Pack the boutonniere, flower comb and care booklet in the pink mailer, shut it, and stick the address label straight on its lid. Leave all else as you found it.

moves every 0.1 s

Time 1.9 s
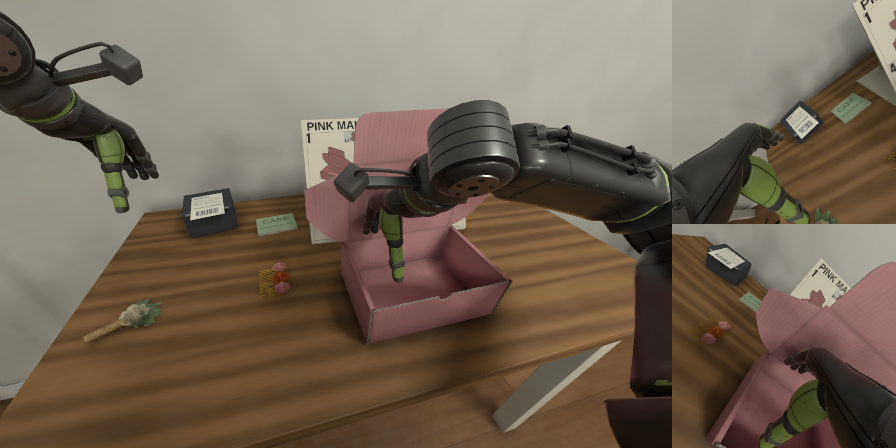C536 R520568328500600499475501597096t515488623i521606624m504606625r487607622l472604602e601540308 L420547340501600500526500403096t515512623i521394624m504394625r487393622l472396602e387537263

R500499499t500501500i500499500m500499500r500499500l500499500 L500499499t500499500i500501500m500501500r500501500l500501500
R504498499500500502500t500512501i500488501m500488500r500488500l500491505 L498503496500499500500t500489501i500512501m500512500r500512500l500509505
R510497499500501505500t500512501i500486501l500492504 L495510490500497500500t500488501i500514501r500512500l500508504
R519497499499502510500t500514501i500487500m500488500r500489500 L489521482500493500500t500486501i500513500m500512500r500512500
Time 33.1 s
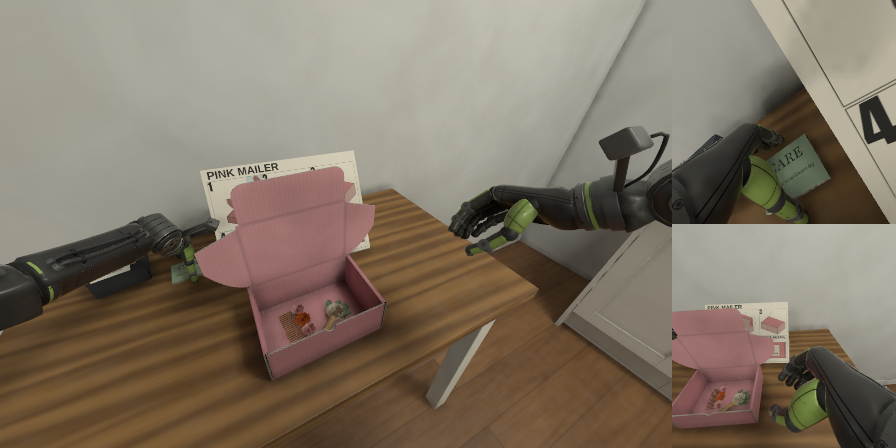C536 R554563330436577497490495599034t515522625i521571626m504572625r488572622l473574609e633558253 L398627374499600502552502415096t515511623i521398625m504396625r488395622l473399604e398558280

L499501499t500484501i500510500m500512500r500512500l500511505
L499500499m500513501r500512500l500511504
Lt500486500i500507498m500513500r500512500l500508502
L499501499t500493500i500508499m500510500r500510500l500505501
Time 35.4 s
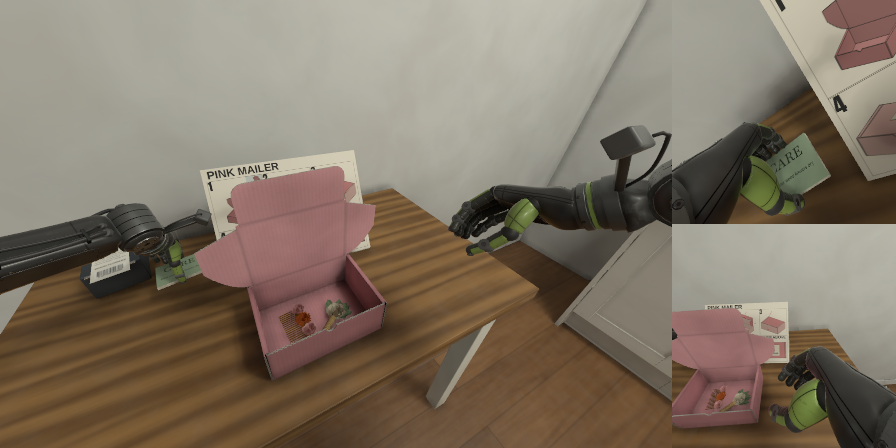C536 R555563330436577497490495599034t515522625i521571626m504572625r488572622l473574609e633558252 L405610357499600502554503416070t515496625i521411625m504411626r487413622l473415610e386545265

L516473453499498499500
L517475454499498499500e488486476
L520478454499498500500e491485479
L525485454499498500500
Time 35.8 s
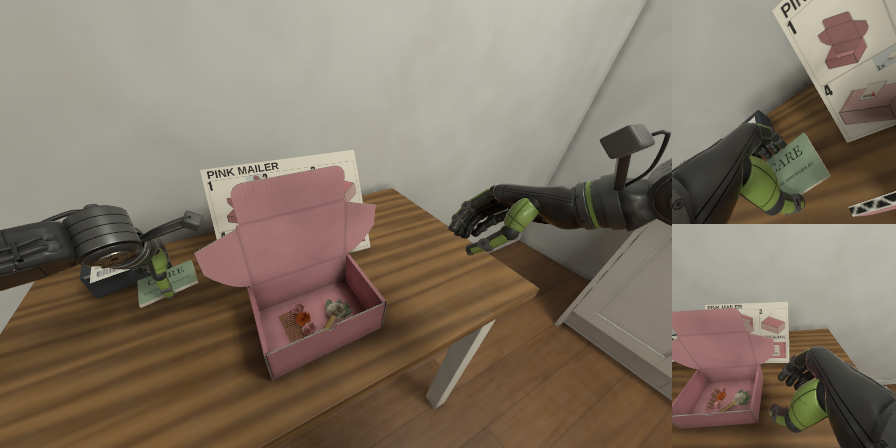C536 R554563330436577497490495599034t515522625i521571626m504572625r488572622l473574609e633558253 L414598335499600503557503418070t515496625i521411625m504411626r487413622l473415610e380540255

L530492454499498500500
L533498455499498500500
L534500456e506491505
L535501460499498499500
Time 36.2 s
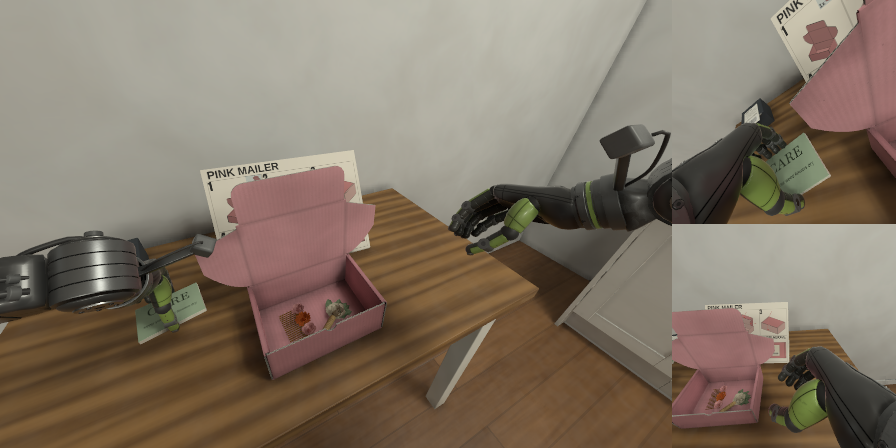C536 R554563330436577497490495599034t515522625i521571626m504572625r488572622l473574609e633558253 L428596316499600503559503419070t515496625i521411625m504411626r487413622l473415610e380537253

L537500465
L540501482499498500500
L543501501
L546501517499498500500e543491545
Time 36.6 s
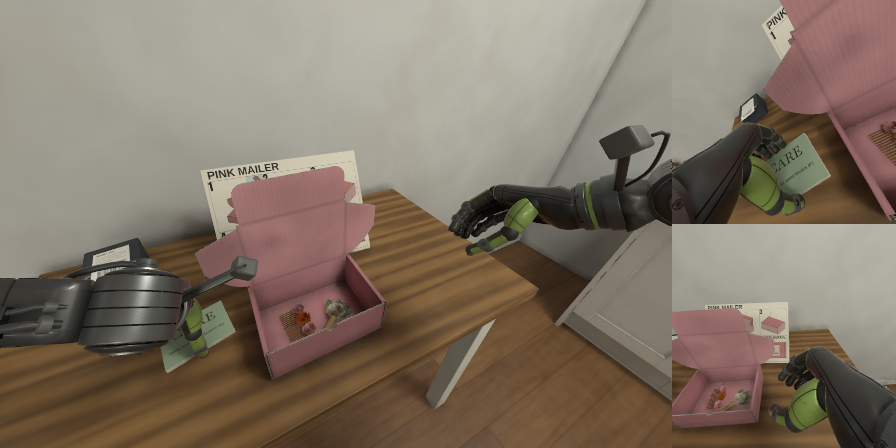C536 R554563330436577497490495599034t515522625i521571626m504572625r488572622l473574609e633558253 L445597309499600502562503421070t515496625i521411625m504411626r487413622l473415610e390533267

L548501525e548493542
L549501528499499499500e549499538
L548501527499498499500e548503533
L547500527e549503528
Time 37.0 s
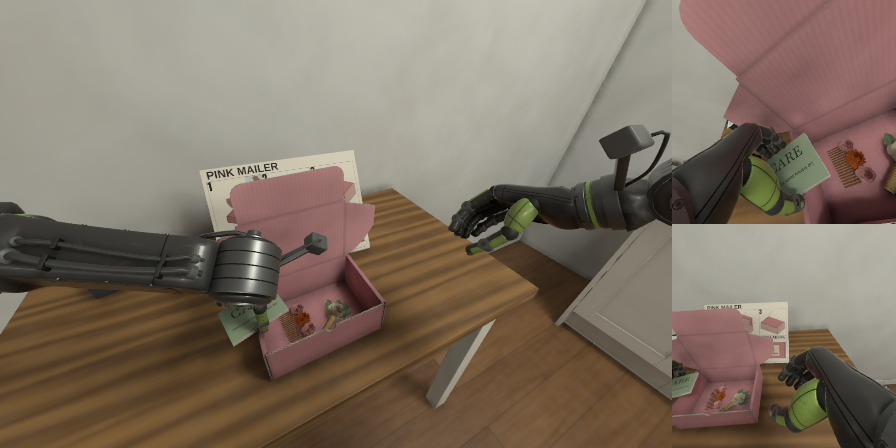C536 R554563330436577497490495599034t515522625i521571626m504572625r488572622l473574609e633558253 L466597320499600501564501423070t515496625i521411625m504411626r487413622l473415610e410532283

L547500527501498499500e550503523
L546500527501498499500e550505519
L543500526
L533500520501499500500e536511511
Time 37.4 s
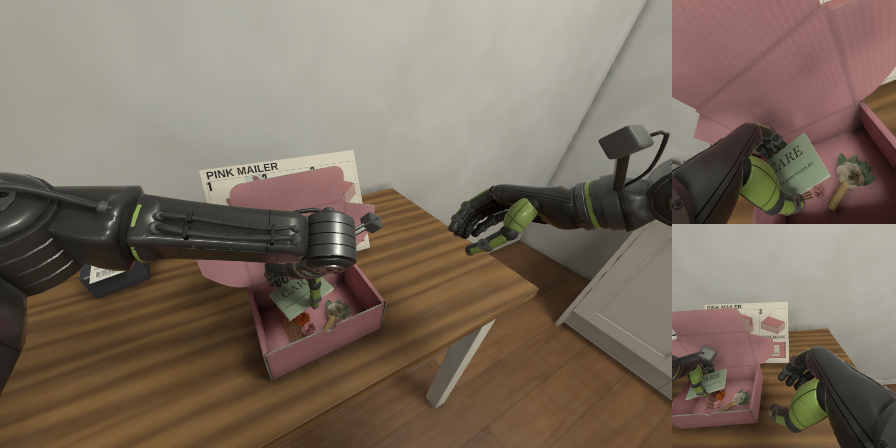C536 R554563330436577497490495599034t515522625i521571626m504572625r488572622l473574609e633558253 L486598333499600500566501425070t515496625i521411625m504411626r487413622l473415610e431534292

L522499513e524515508
L510499506e512512505
hold
hold
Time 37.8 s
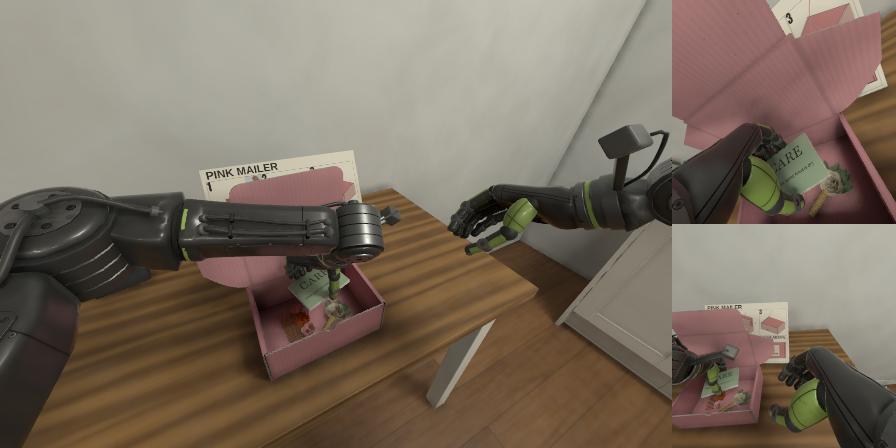C536 R554563330436577497490495599034t515522625i521571626m504572625r488572622l473574609e633558253 L492598337499600501567502425070t515496625i521411625m504411626r487413622l473415610e437539294

hold
L499507499e499510502
L499517499e498522504
L499530499500500499500e498533505
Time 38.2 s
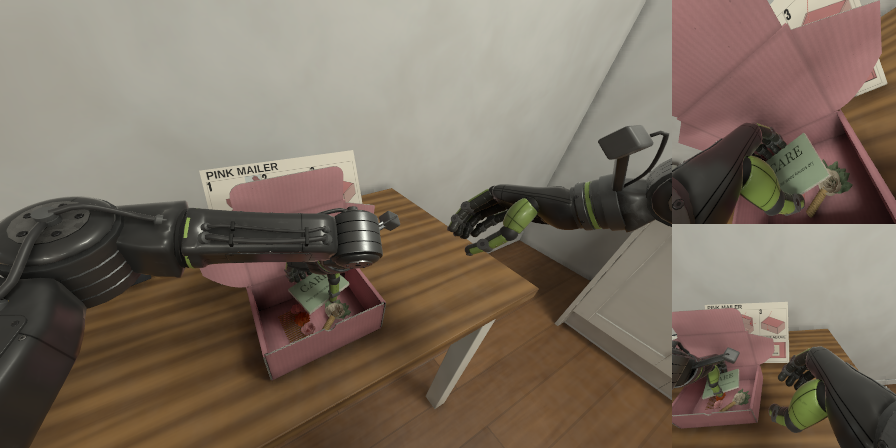C536 R554563330436577497490495599034t515522625i521571626m504572625r488572622l473574609e633558253 L492602337499600501566502425070t515496625i521411625m504411626r487413622l473415610e437543295

L498537499e498537504
L498534499e500536503
L499526499e501531501
L500516499e501519500
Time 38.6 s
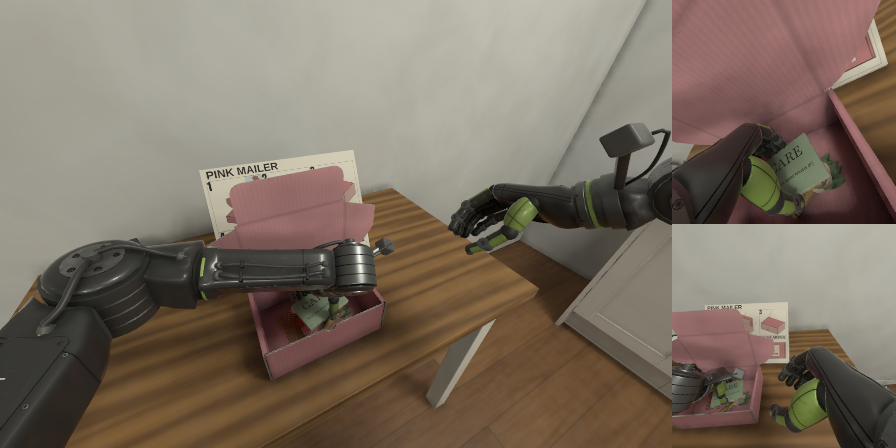C536 R554563330436577497490495599034t515522625i521571626m504572625r488572622l473574609e633558253 L492616337499600501566501425070t515496625i521411625m504411626r487413622l473415610e436558296

L500509498
L499502499
L499501499
hold
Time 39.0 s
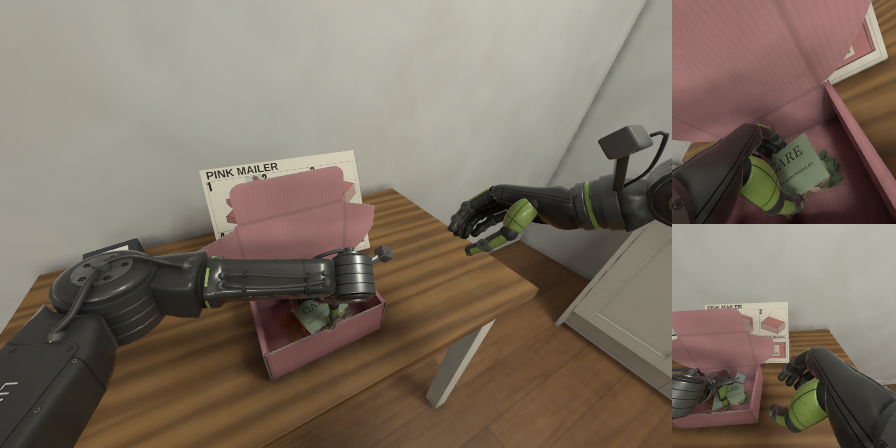C536 R554563330436577497490495599034t515522625i521571626m504572625r488572622l473574609e633558253 L492619337499600501566501425070t515496625i521411625m504411626r487413622l473415610e436561296

hold
L499499499t500495500i500503500m500502500
L499500499t500499500i500501500m500501500r500501500
Lt500502500i500498500m500498500r500498500l500498500
Lt500504500i500496500m500495500r500495500l500496500
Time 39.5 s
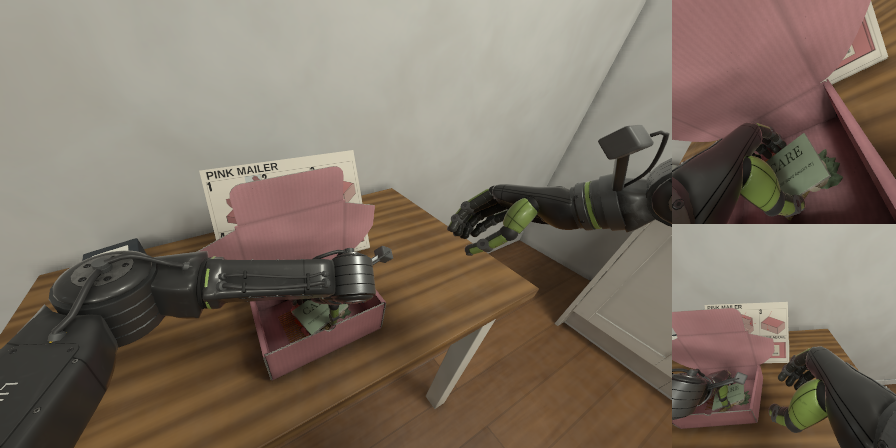C536 R554563330436577497490495599034t515522625i521571626m504572625r488572622l473574609e633558253 L492619337499600501566501425073t515498624i521409625m504409626r487413622l473413610e436561296

L500494499t500508500i500491500m500491500r500490499l500489497
L500487499t500506500i500493500m500493500r500490500l500490496
L499474499
L498462498l500496498
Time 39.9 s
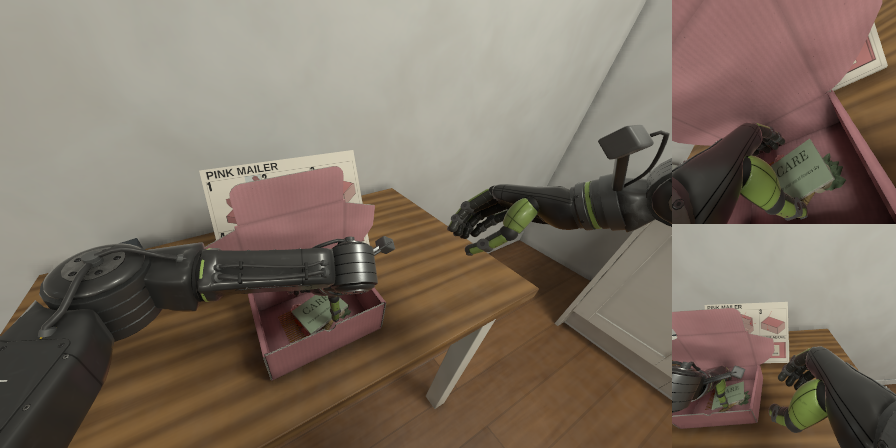C536 R554563330436577497490495599034t515522625i521571626m504572625r488572622l473574609e633558253 L492612337499600501566501425088t515504624i521402625m504402626r487402622l473403606e436558296

L498452495l500499500e498465498
L498451491e500457496
L499460490l499500500e501463495
L499473491e501472495
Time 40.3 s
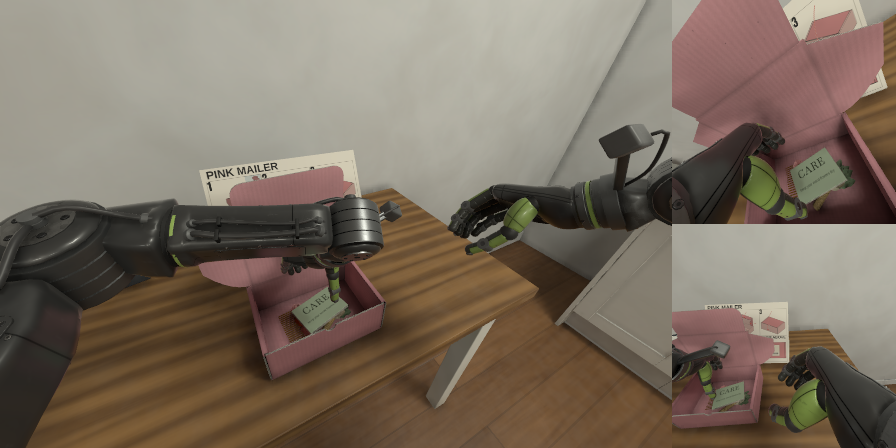C536 R554563330436577497490495599034t515522625i521571626m504572625r488572622l473574609e633558253 L491593334500600502566501425088t515504624i521402625m504402626r487401622l472403606e435543295

L498486495l500499500e502484497
Le501495499
L499500499
hold
hold
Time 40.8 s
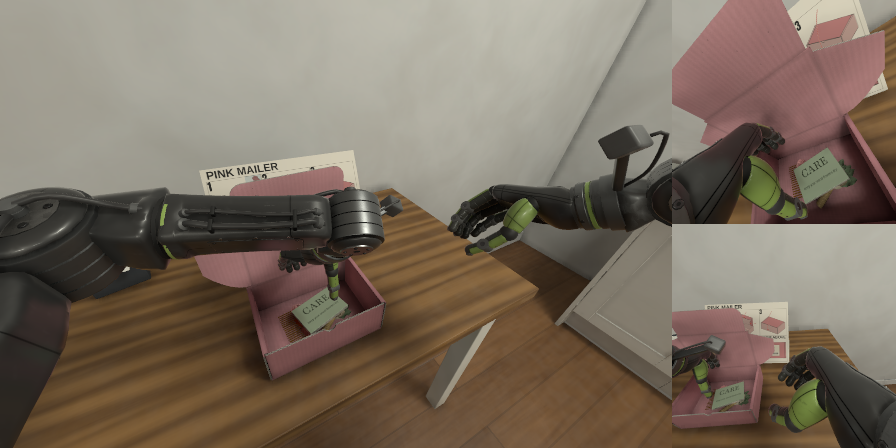C536 R554563330436577497490495599034t515522625i521571626m504572625r488572622l473574609e633558253 L491591333500600501566501425088t515504624i521402625m504402626r487401622l472402605e435539294

hold
B498498502
B492490506
B483480513
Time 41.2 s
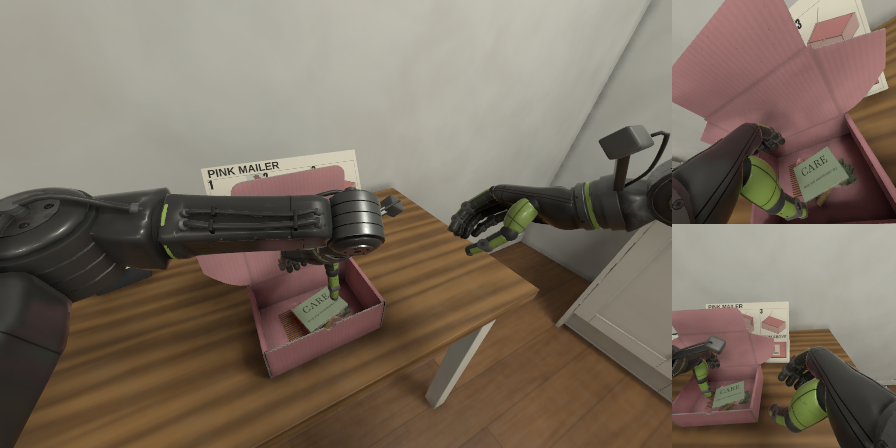C536 R555563330436577497490495599034t515522625i521571626m504572625r488572622l473574609e633558252 L492592333500600501566501425088t515504624i521402625m504402626r487401622l472402605e436539294

B475470520
B468463526
B463457529
B461453531
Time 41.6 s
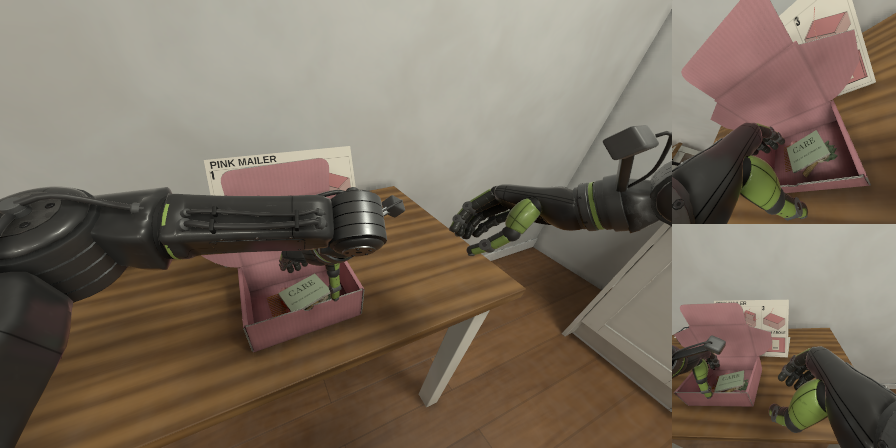C536 R555563330436577498490495599034t515522625i521571626m504572625r488572622l473574609e630558252 L492591333499600501566501425088t515504624i521402625m504402626r487401622l472402605e433539296

B461452532
B462454532
B466459528
B471466523
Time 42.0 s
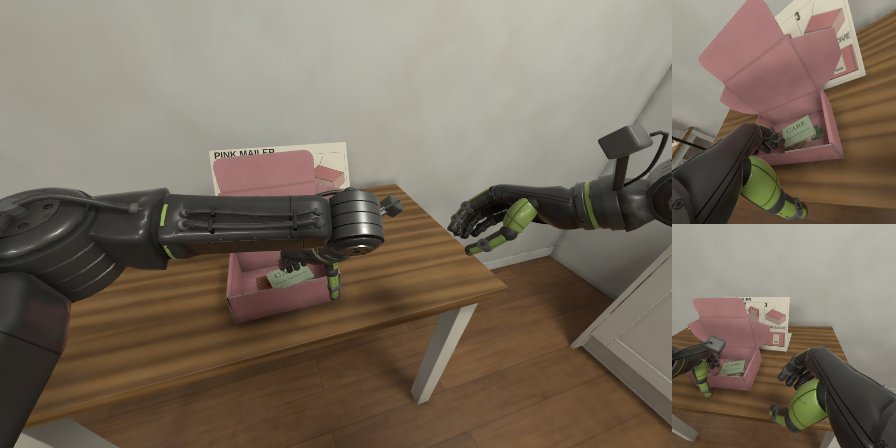C536 R554563330436576497490495599034t515522625i521571626m504572625r488572622l473574609e630558253 L491591333499600501566502425088t515504624i521402625m504402626r487401622l472402605e432539296

B479474518
B487484512
B495494504
hold
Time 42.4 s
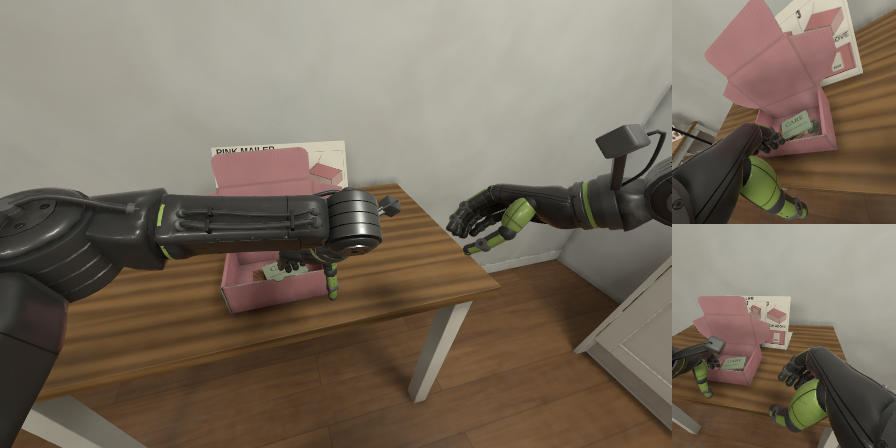C536 R553563330436577497490495599034t515522625i521571626m504572625r488572622l473574609e631558254 L490591333499600501566502425088t515504624i521402625m504402626r487401622l472402605e433539294

hold
hold
hold
hold
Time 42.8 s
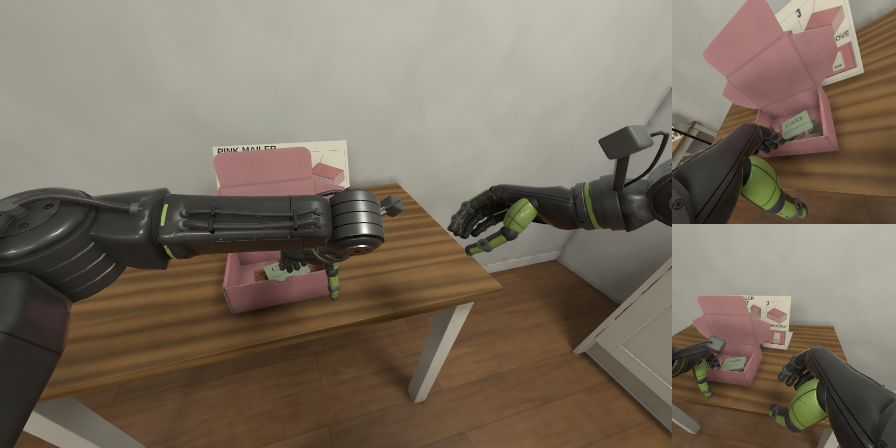C536 R554563330436577497490495599034t515522625i521571626m504572625r488572622l473574609e633558253 L491591333499600501566501425088t515504624i521402625m504402626r487401622l472402605e435539294

hold
hold
R497499501 L497499500t500499500i500502500r500501500l500498499
R494501507500501502500 L491498501502500497500t500488500i500513500m500511499r500512500l500507503e491494497
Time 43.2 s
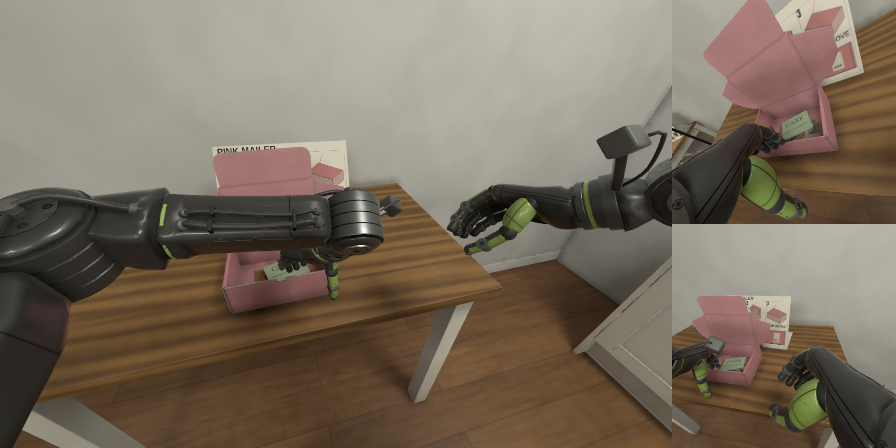C536 R554563331436576497490495599034t515522625i521571626m504572625r488572622l473574609e633558253 L491591333500600502566501425086t515503625i521404625m504402626r487402622l472401605e434539294

R490503516500503505500 L482497503505500495500e478487492
R483506529500504509500 L468495505508500491500t500489500i500512500m500512500r500511500l500508503e461493488
R477508540500505512500 L458494508511500488500t500490500i500512500m500512500r500512500l500512502e444501482
R473510545501507513500 L453494510512499486500t500489500i500512500m500512500r500512500l500514501
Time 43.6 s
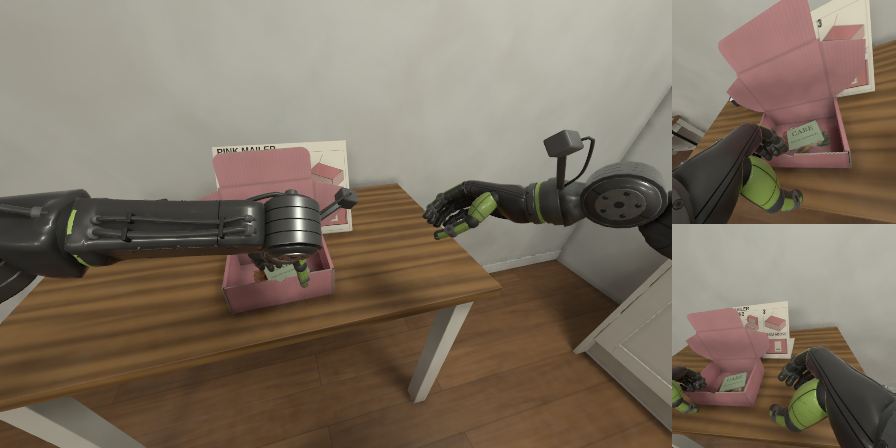C536 R546566345425567502497494600034t515522625i521572626m504572625r488572622l473574609e631557262 L477590337514598515567502426053t515488625i521421625m504419625r487419622l472415610e418536288

R472511546501507514500 L452494509512499485500t500490500i500507500m500512500r500511500l500512500e439518472
R474510546500507515500 L452494509513500486500t500491500i500505500m500505500r500505500l500503500e442523467
R474510547500508515500 L453494509513500486500t500498500i500503500m500504500r500503500l500504500e447522462
R474510547501508514500 L453494509513500486500t500497500e451521457
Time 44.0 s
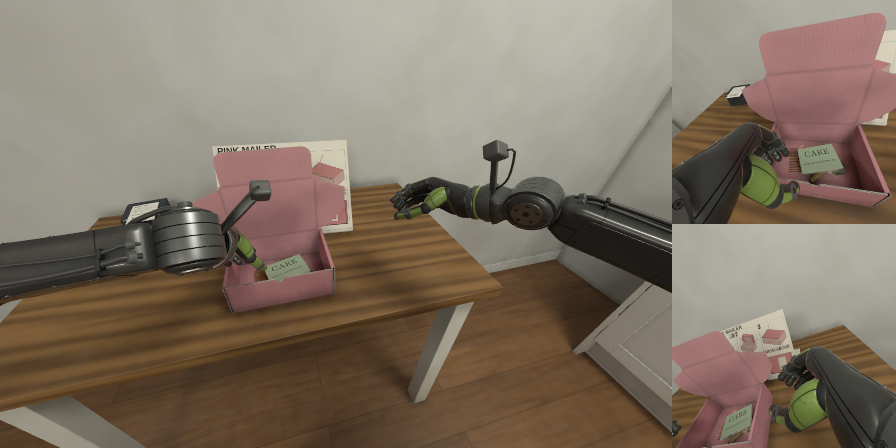C536 R534571366414550510508495600034t515522625i521572626m504572625r488572622l473574609e626557279 L458587341534588533568502426037t515480625i521428625m504428625r487427622l472424609e393544273

R474510546501508514500 L453494509512500486500t500497499i500502500m500502500e459521456
R474511547501508514500 L452495509512499486500t500499500i501500500m501500500e464520454
R474511547500507514500 L453495509513499486500t500499500i501500500m500501500e470519454
R474510547500507515500 L453495510513499485500i500499500m500500501
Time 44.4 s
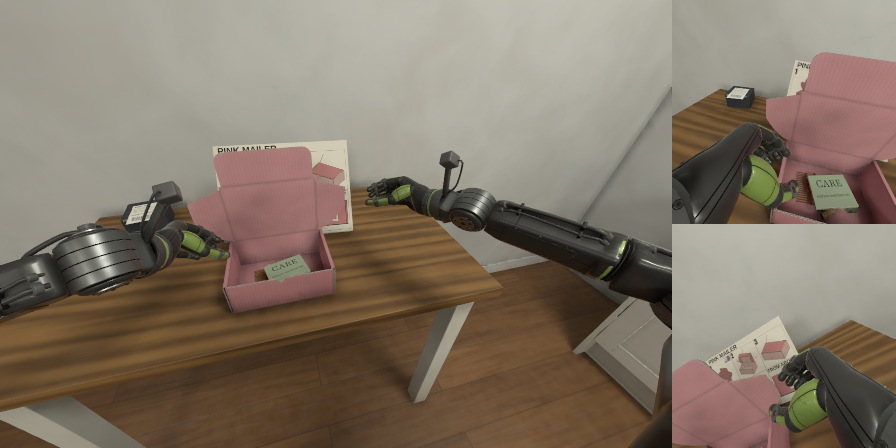C536 R522576386407532519519497598034t515522625i521572626m504572625r488572622l473574609e616562296 L438584346550571549569501427034t515478625i522429625m504429625r487428622l472426609e378553253

R475508544501507514500 L454496510513500485500i499500500m499500500
R481507536501507511500 L457495515513500486500
R488505525500505508500 L461495520513500486500
R495502514500503505500 L467495528513499486500
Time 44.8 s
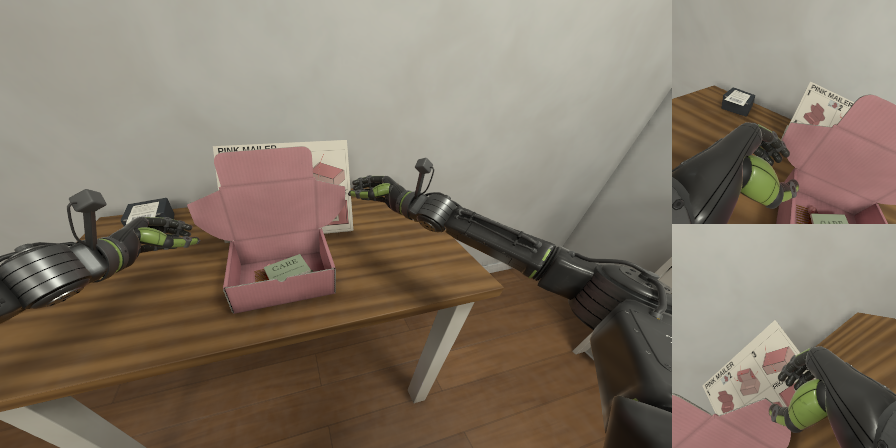C536 R514579400405518525526500597034t515522625i521572626m504572625r488572622l473574609e603574306 L420582354563548561569501428034t515477625i521429625m503429625r487428622l472426609e372560240

L471495533513499486500m501500500
L475495536513500486500
L476496534512499486500
L481496527509499489500
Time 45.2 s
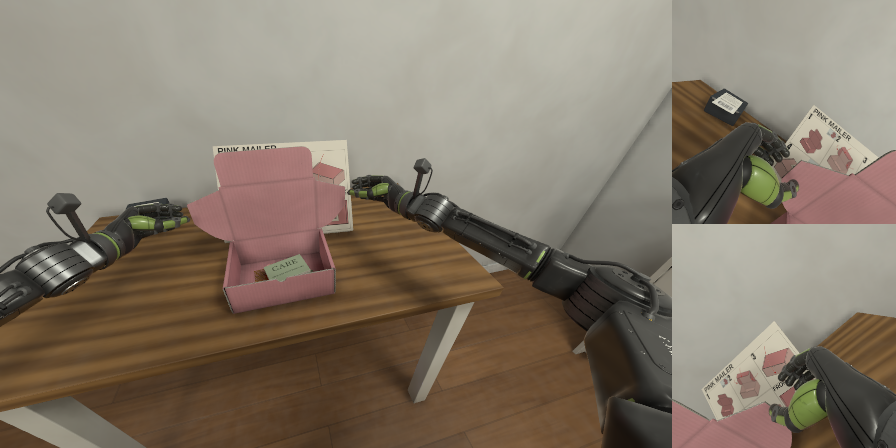C536 R514579400405517526526500596034t515522625i521572626m504572625r488572622l473574609e602576306 L409580369570524568570500428034t515477625i521429625m504429625r487428622l472426609e375568245

L488497518506499492500
L495497509
hold
R500499499 L500498500501500500500
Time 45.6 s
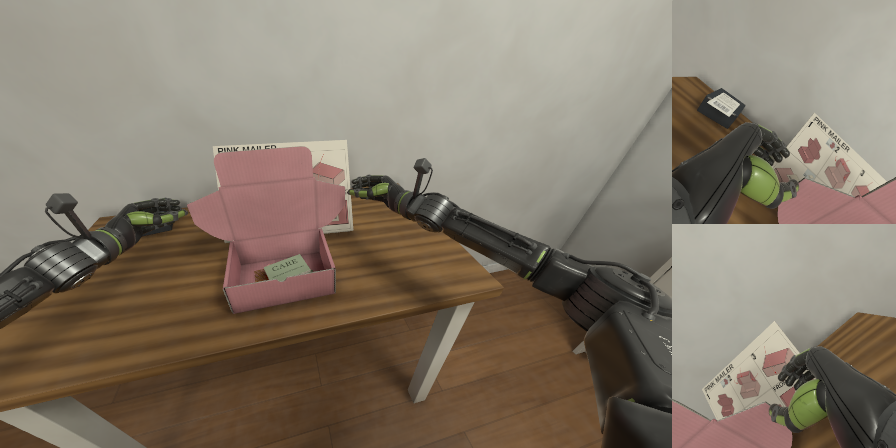C536 R514579400405517526526500596034t515522625i521572626m504572625r488572622l473574609e602576306 L406579373570518569570500428034t515477625i521429625m504429625r487428622l472426609e376570248

L501499499
hold
hold
hold
R501497498 L502498499
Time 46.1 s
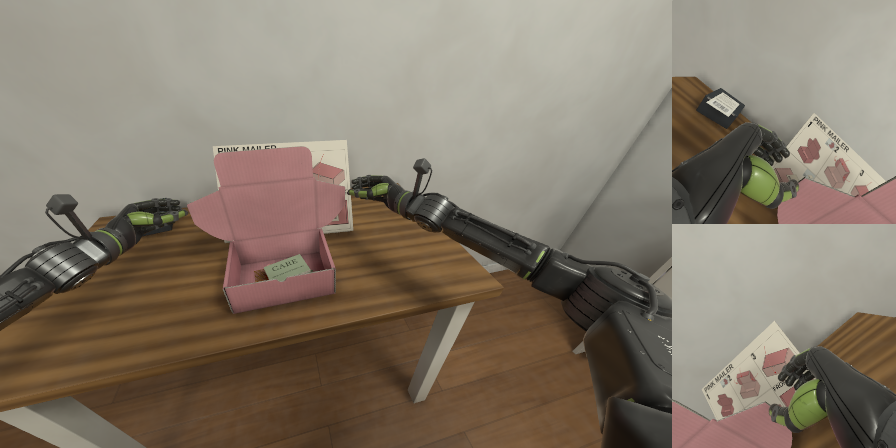C536 R514579400405517526526500596034t515522625i521572626m504572625r488572622l473574609e602576306 L406579373570517569570500428034t515477625i521429625m504429625r487428622l472426609e376571248

hold
hold
hold
R496499497t500506500i500494500m500496500r500495500l500496500 L505499500t500495500i500505500m500505500r500505500l500505500
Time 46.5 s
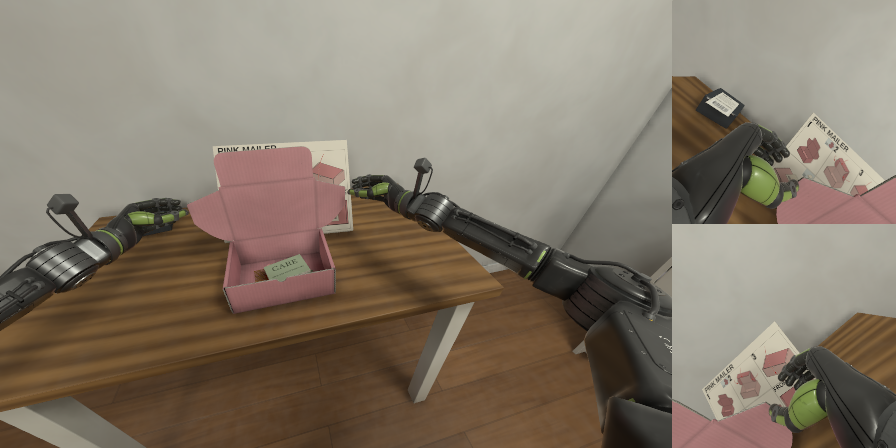C536 R514579400405517526527500596034t515522625i521571626m504572625r488572622l473574609e602576306 L407579373570517569570500428033t515477625i521429625m504429625r487428622l472426609e377571248

R491499496 L511499501
R484500494t500506500i500494500m500496500r500494500l500496500 L518499502t500495500i500505500m500505500r500506500l500505500e505507507
R479500493500501500500t500505500i500494500m500495500r500494500l500495500 L523498503500499499500t500495500i500505500m500505500r500506500l500505500e507509510
R478499493t500505500i500494500r500494500l500495500 L524498504t500495500i500505500m500505500r500506500l500506500e508511511
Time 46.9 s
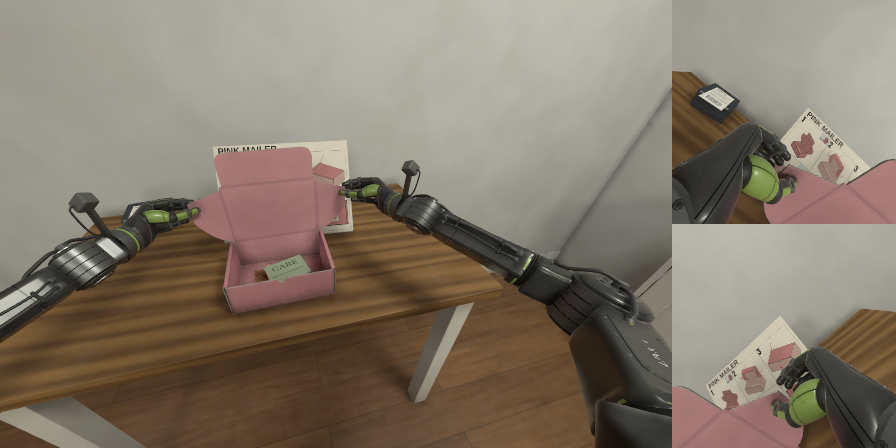C536 R506579398405518527527500596019t515530625i521563626m504565625r488564622l473567609e599580307 L415579374570517569570499429020t515471625i521436625m504436625r487436622l472433609e378574251

R480499494t500504500i500494500m500495500r500494500l500495500 L521499504t500496500i500505500m500505500r500506500l500506500
R485499495t500505500i500493500m500495500r500494500l500495500 L516498502t500495500i500505500m500505500r500506500l500506500
R492499497t500505500i500493500m500495500r500494500l500495500 L508499501t500495500i500505500m500505500r500506500l500506500
Rt500505499i500493499m500495500r500494500l500495500 L503499500t500501500i500505500m500505500r500506500l501501500
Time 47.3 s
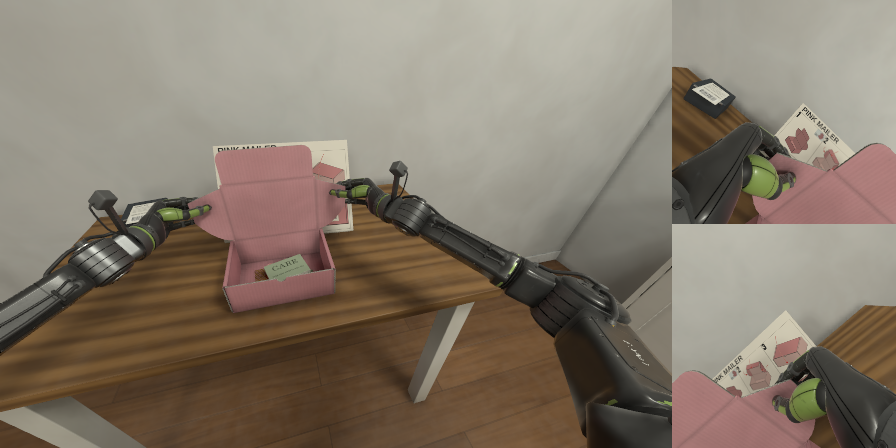C536 R501579397405518527527500596007t515535625i521555626m504559625r488556622l472562609e595584309 L420579376570517569570500429009t515466625i521442626m504442625r487443622l472440610e381577254

Rt500499499i500494499m500495500r500494500l500501500 Li500506500m500505500r500506500
Ri500499499m500495500l500502500 Li500506500m500505500r500505500
Rt500499500m500495500r500499499 Li500505500m500505500
Ri500501500m500495500 Lt501488497i500504498m500501499r500504499l500501499
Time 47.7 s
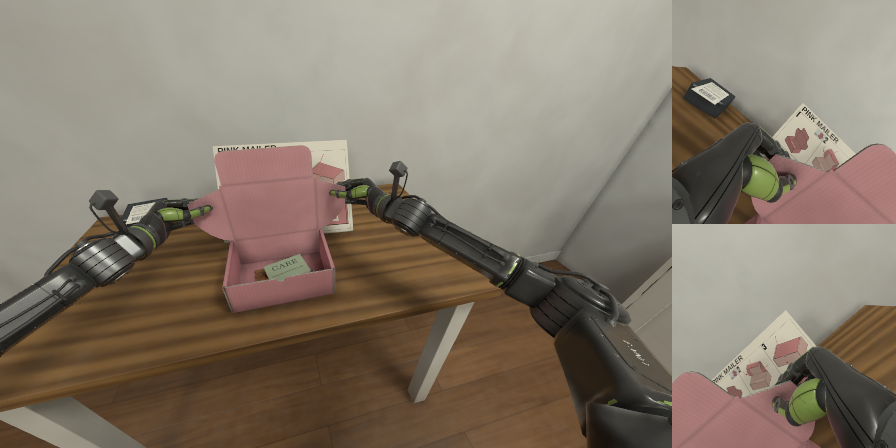C536 R501579397405518527527500596005t515533624i521553625m504553625r487553622l472563610e595584309 L420579376570517569570499429007t515469625i521447626m504448626r487449622l473439610e381577254

Rt501509498i500495499m500499499r500497499l500499500 L501499498t502478493i500508496m500502498l500502499
R500499496500502500500t502518494i499490497m500498498r501497499l500498499 L502499497500498500500t503471489i499510494m500504497r501504498
R500499493500504500500t503525490i499487495m500496497r501496498 L502499494500495500500t503475490r502507497
R500499489500508500500r501496498l500498500e497514495 L504499490500492500500i499510495m500505497
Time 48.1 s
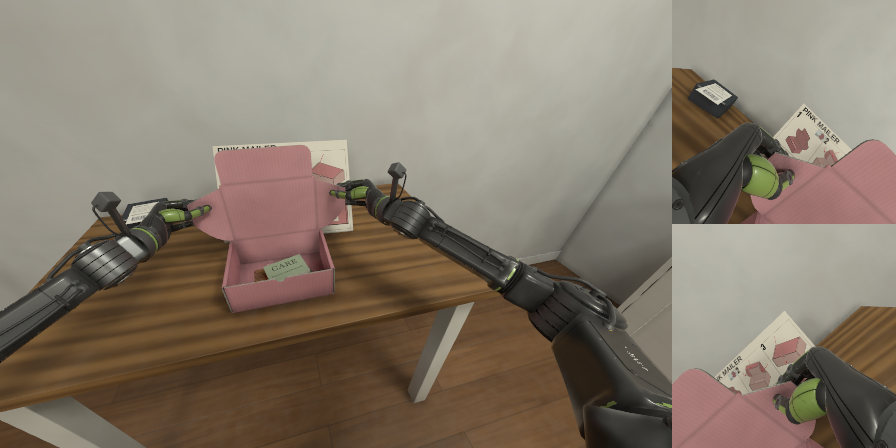C536 R501579395406518530531500595000t515537624i522550625m504552624r488553622l472561609e594586308 L421579374567517572573500432000t515463624i520449624m504448624r487448623l472441609e381579253

R500499486500511500500i498487495m501495498l501500500 L506499487500489500500i500511496r501508496
R499499484500513500500 L509499486500487500500
R497499483500513501500i498486494l500499500 L511499486500487499500t502478491
R495500483499513501500l499500500 L513499488500487499500
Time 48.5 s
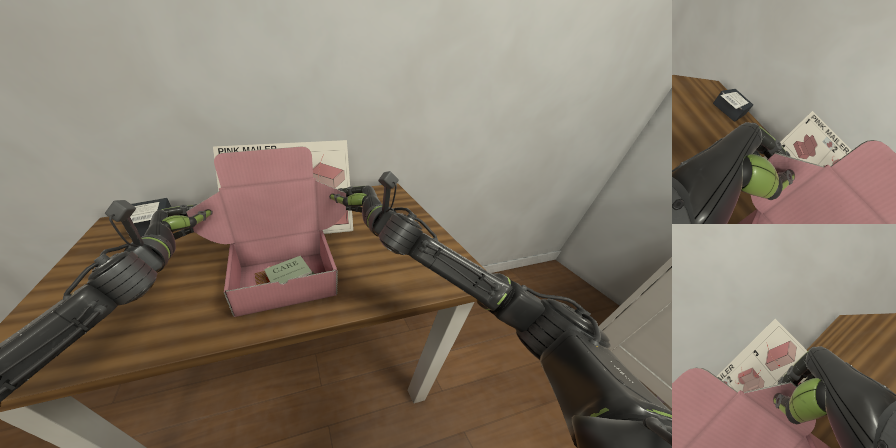C536 R501579389414518547548500588000t515538623i520550625m505551624r488552622l473560609e591594306 L424579369552518583585500447000t515463624i522450625m504449624r486448622l472441609e384587252

R492500484499513500500 L516499490500487499500
R489500485500513500500 L518499492500488499500
R487500486500513501500 L520499493500488499500
R485501487500512501500 L520499495500488499500e521510521
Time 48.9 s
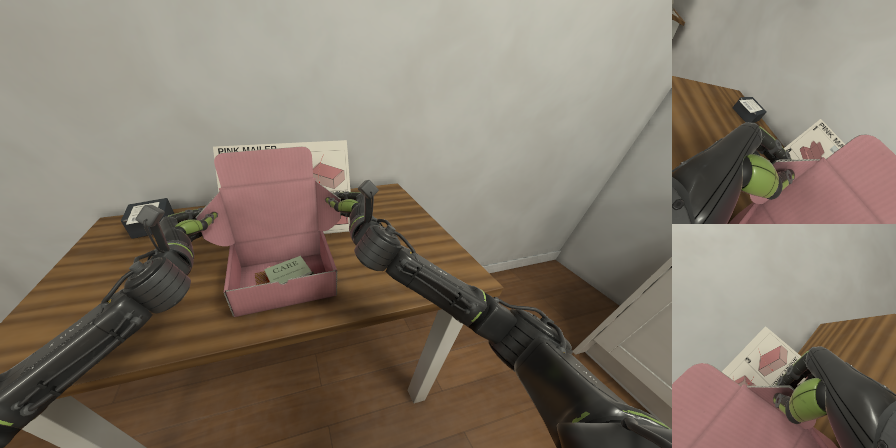C536 R498579384425517564565500576000t516538623i521550625m505551624r488551621l472560609e582601306 L429579366535518592593500464000t515462624i522450625m504449623r487451621l472441609e390593257

R484501488500512500500e468509506 L521499497500488499500e524508523
R483501491499512500500e466506507 L521499500500488500500t502478491m500503499r501504498e527508524
R483501493499511500500t501522491r500499500e465505506 L520499501500489500500e528507523
R485502494499508500500e472504504 L517499501500492500500e523504518
